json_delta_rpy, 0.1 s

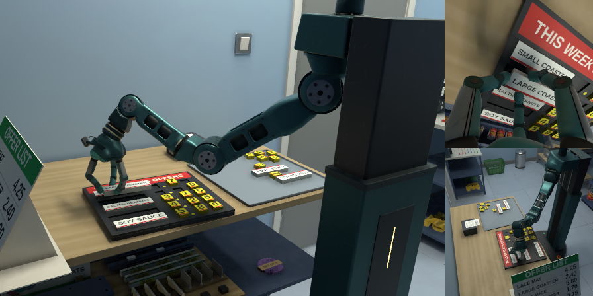R 482 396 843, 0 0 -100, -7 -100 0, 37, tips 0 -26 151, 24 14 152, -24 14 152. Base. Camera -674 781 1377, 79 -52 -32, -54 -84 5

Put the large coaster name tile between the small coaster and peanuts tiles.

{"arm": {"position": {"x": -2.1, "y": 4.2, "z": -3.4}, "rotation": {"roll": -0.2, "pitch": 0.1, "yaw": 0.1}, "grip": 0.15}}
